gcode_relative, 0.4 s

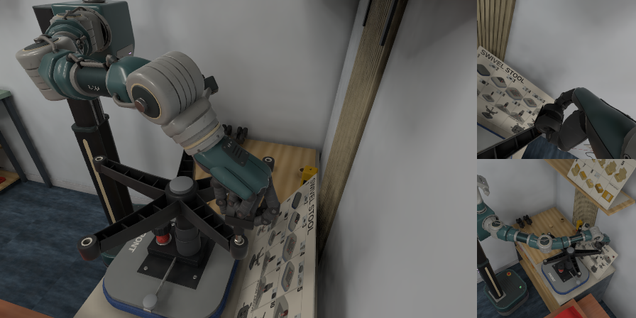R 583 -655 1118, -3 -1 -100, 98 -19 -2, 40, tips 14 19 124, 24 73 125, 6 74 125, -11 43 56, -22 41 51. Base. Camera 591 -955 1429, -5 82 -57, 100 7 2

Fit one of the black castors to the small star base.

G91 G1 X-1.4 Y-1.0 Z-2.1 A0.0 B0.0 C0.0 S25.0
